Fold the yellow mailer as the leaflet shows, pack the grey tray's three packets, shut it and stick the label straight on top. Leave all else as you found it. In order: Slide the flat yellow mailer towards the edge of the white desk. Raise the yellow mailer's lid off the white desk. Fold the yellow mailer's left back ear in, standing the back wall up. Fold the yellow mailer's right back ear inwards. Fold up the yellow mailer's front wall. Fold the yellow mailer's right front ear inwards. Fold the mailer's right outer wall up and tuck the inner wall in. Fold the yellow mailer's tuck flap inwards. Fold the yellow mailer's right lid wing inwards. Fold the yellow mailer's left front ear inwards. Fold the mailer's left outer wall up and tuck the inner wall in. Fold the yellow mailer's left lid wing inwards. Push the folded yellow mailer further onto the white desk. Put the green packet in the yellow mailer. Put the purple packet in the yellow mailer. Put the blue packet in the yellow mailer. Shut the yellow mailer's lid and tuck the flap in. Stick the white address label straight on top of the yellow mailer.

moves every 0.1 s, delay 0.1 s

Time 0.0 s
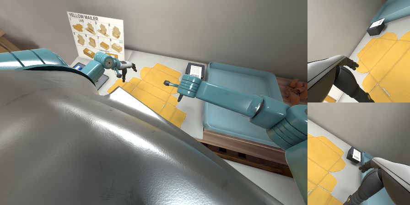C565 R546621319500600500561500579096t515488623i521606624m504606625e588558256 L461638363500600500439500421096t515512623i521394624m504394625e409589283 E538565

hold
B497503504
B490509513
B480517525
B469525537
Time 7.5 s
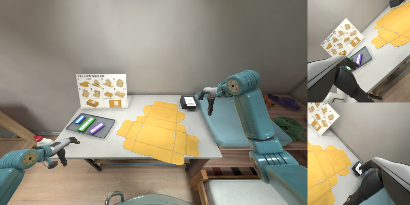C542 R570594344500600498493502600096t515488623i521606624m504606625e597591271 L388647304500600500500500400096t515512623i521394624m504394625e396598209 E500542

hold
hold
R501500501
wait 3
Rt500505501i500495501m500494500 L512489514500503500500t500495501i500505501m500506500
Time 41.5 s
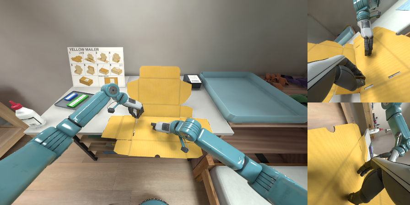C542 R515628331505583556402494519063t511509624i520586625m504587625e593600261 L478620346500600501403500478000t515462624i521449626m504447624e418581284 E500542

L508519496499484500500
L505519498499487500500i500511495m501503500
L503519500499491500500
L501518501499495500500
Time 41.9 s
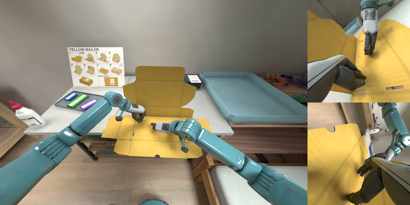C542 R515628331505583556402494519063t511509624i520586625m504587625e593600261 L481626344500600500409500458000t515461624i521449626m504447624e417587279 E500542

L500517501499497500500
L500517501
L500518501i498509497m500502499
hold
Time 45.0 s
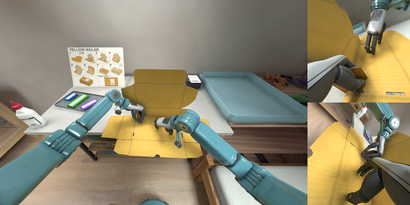C542 R517626327510598516419499558065t515507624i521587626m504587625e585602263 L481628345514596476411501454000t515462624i521449626m505449623e424585284 E500542

R513496500489512504500
R514497501491511504500
R516499501493509503500
R517499501495506502500
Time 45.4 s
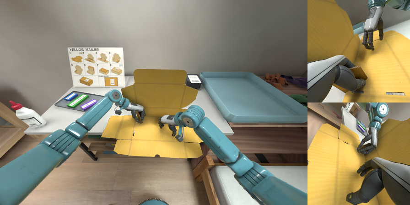C542 R523624325505600501430503571066t515506624i521587626m504587625e586602263 L481628345514596476411501454000t515462624i521449626m505449623e424585284 E500542

R518499502497504501500
R521500502498502501500
R529501504499499501500
R537502507500496501500
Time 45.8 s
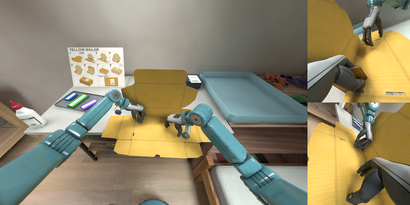C542 R531623325503600497433504574066t515506624i521587626m504587625e593601260 L481628345514596476411502454000t515462624i521449626m505449623e424585284 E500542

R545502510500495501500
R551502513501494501500
R554502515501493501500
R554503517501493501500e521486495
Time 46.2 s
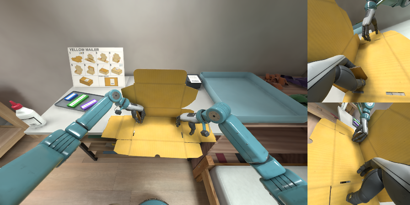C542 R548623328502600498428503570066t515506624i521587626m504587625e602597257 L481628345514596476411501454000t515462624i521449626m505449623e424585284 E500542

R551502520501493501500
R548502523501494501500
R542502526500496500500
R534503530500498500500
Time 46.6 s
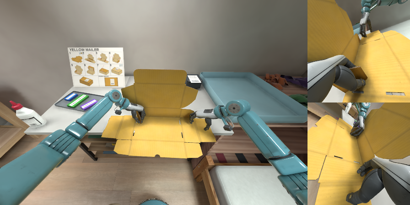C542 R570624335500600500422500562066t515506624i521587626m504587625e610591257 L481628345514596476411501454000t515462624i521449626m505449623e424585284 E500542

R524506537
R515508542
R503506539
R492503530
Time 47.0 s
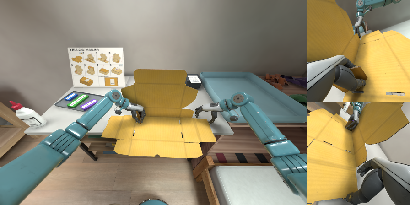C542 R581626351499600500420499561066t515506624i521587626m504587625e604584271 L481628345514596476411501454000t515462624i521449626m505449623e424585284 E500542

R476502517
R466502506
R475502502
hold
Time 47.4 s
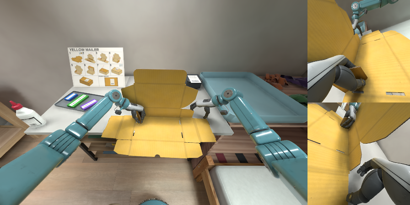C542 R573626356500600500421500561066t515506624i521587626m504587625e599585275 L481628345514596476411501454000t515462624i521449626m505449623e424585284 E500542

R499502502
hold
hold
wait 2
R500503504
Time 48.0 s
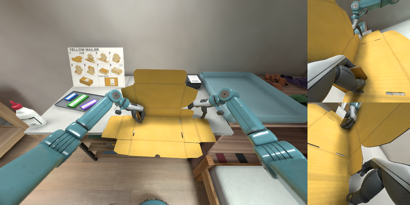C542 R571626356500600500421500561066t515506624i521587626m504587625e599585275 L481628345514596476411501454000t515462624i521449626m505449623e424585284 E500542

R499504505
R499503504
hold
hold
R497501494500498500500
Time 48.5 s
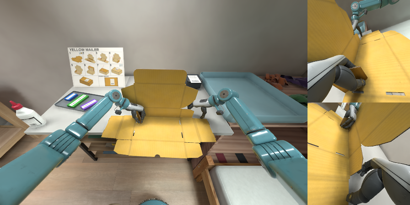C542 R571626357500600500421500561066t515506624i521587626m504587625e598585275 L481628345514596476411501454000t515462624i521449626m505449623e424585284 E500542

R494501484500496500500
R494501475499493500500
R496501470499491500500
R490501470499489500500
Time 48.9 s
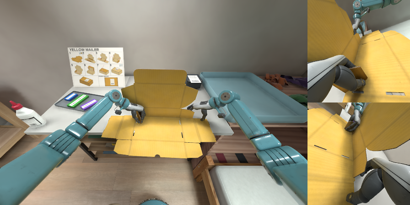C542 R569626350500600500417500556066t515506624i521587626m504587625e601588271 L481628345514596476411501454000t515462624i521449626m505449623e424585284 E500542

R484501473499489500500
R477501479499488500500
R471501486500487500500
R467501495500488501500i500500499
